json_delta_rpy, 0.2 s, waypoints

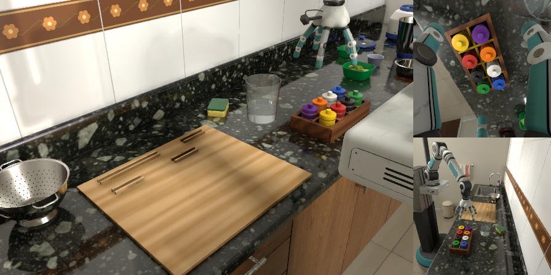R 512 -375 1097, 1 0 -100, 28 -96 0, 158, tips 0 -88 147, 85 -28 147, 53 73 147, -53 73 146, -85 -28 147. Base. Camera -30 664 1463, 63 -60 -50, -70 -71 -3

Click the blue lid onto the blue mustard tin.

{"arm": {"position": {"x": -0.8, "y": -1.1, "z": -2.0}, "grip": 0.96, "thumb": {"thumb_x": 0.0, "thumb_y": 11.0, "thumb_z": -1.0}, "index": {"index_x": -5.0, "index_y": 2.0, "index_z": 0.0}, "middle": {"middle_x": -4.0, "middle_y": -5.0, "middle_z": 0.0}, "ring": {"ring_x": 4.0, "ring_y": -5.0, "ring_z": 0.0}, "little": {"little_x": 6.0, "little_y": 2.0, "little_z": 0.0}}}
